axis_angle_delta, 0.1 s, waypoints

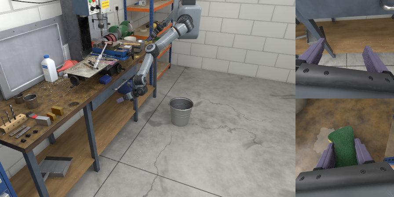R 357 -652 824, 71 5 -70, 6 -100 -1, 48. L 542 553 708, 78 -28 -56, -47 -86 -22, 94. Base. Camera 313 2074 1639, 1 -86 -52, -100 -2 0

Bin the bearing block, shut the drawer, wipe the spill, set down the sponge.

right position: 5.4 0.2 -0.1; rotation: -0.49 0.24 0.84 0.8; gripper: 4.7
left position: 0.1 0.0 -0.1; rotation: 0.45 -0.23 0.86 0.4
base: 0.0 0.0 0.0
